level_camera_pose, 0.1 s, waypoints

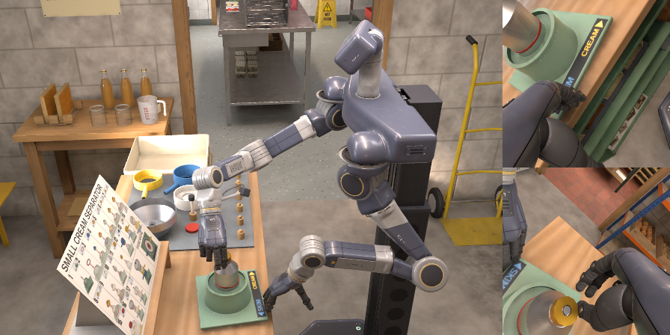R -106 918 1099, 0 100 -1, 14 -1 -99, 9, tips 12 38 123, 24 62 126, 6 62 125, -10 40 66, -21 39 60. L 93 1056 1067, 23 97 -6, 90 -23 -37, 96, tips 15 12 123, 21 -106 124, 4 -106 125, -12 -107 122, -28 -104 102. Base. Camera 1093, -1 49 87, 100 2 0
R473730525500600499514499401009t500500500i500500500m500500500r500500500l500500500 L523764517523597494590477463096t500500500i500500500m500500500r500500500l500500500 B500500500

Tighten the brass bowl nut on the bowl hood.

R474731526500600500511500401034t508475503l501500500 L523764517523597494590476463096 B500500499
